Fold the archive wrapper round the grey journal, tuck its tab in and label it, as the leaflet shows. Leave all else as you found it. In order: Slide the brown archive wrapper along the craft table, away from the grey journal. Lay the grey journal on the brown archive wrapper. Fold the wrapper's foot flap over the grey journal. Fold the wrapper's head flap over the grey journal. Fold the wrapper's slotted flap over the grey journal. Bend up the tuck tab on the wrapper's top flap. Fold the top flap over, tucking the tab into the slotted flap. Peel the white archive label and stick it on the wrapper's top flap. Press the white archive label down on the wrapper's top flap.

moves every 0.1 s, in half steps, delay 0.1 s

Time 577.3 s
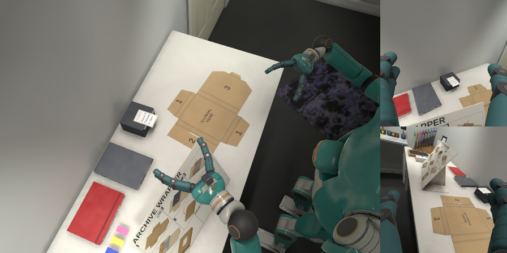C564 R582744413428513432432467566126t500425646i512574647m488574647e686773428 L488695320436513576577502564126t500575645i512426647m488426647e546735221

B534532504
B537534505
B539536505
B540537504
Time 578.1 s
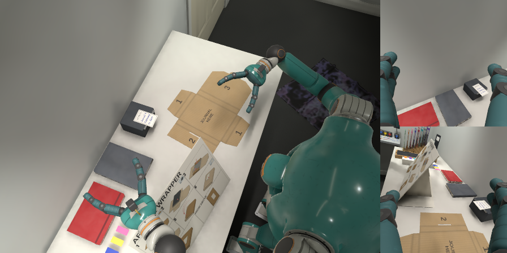C564 R535744400430513430430467564126t500425646i512574647m488574647e641773418 L444696305434513574575502566126t500575645i512426647m488426647e506735208

B534531504
B530528504
B527525503
B523521503
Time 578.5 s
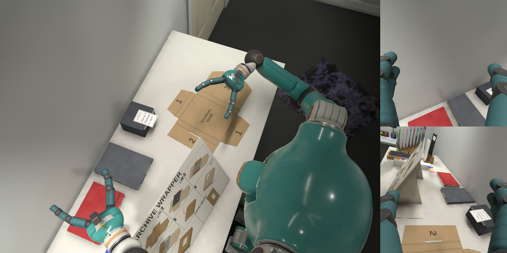C564 R515744394431513429430467563126t500425646i512574647m488574647e620773413 L425696298434513574574502567126t500575645i512426647m488426647e487735201

B518517502
B513512502
B508507501
hold
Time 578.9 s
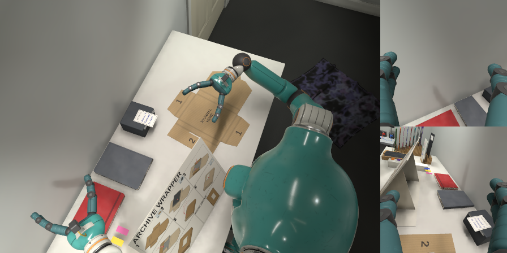C564 R505744391431513429429467562126t500425646i512574647m488574647e608773411 L415696294433513573574502567126t500575645i512426647m488426647e477735198

hold
hold
hold
hold
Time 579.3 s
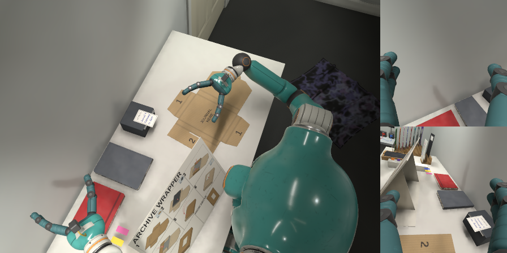C564 R505744391431513429429467562126t500425646i512574647m488574647e607773410 L416695294433513573574502567126t500575645i512426647m488426647e476735197

R505526511507504486500
R512554525516508473500
R517568532518508467500
R516576534518508467500
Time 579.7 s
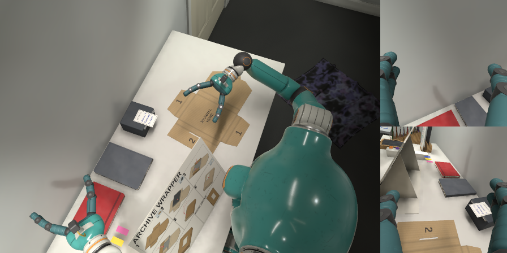C564 R506752394431527433428472563126t500425646i512574647m488574647e610770413 L416695294433513573574502567126t500575645i512426647m488426647e476735197

R518584538518510467500
R519588540519510466500
R519590540519508466500
R517590541518508467500
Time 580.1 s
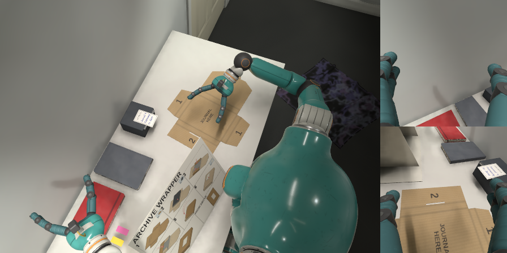C564 R510771403437553443426481565126t500425646i512574647m488574647e616763416 L416696294433513573574502567126t500575645i512426647m488426647e476735197

R518586538518510467500
R517580536519510466500
R514570533518510467500
R511560528517508470500
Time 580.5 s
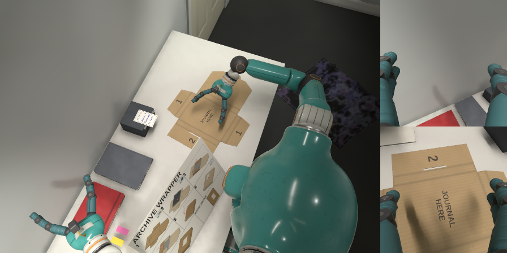C564 R514790412449574456427491568126t500425646i512574647m488574647e617759419 L416695294433513573574502567126t500575645i512426647m488426647e476735197

R508536516511504481500
R503510505506502493500
hold
hold
